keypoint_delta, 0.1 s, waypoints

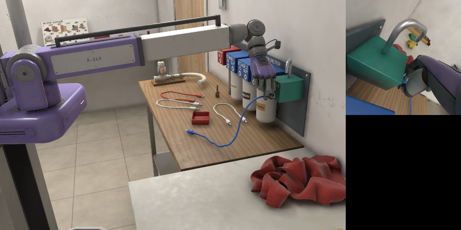R 301 425 1063, 1 100 0, 11 0 -99, 9, tips 15 37 121, 24 62 122, 6 61 123, -8 29 65, -17 31 57. Base. Camera 1415, -3 41 91, 100 6 0

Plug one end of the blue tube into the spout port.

R500500500502499491500499510t503521491i498489497m499488495r500499500l500500501 B500500500
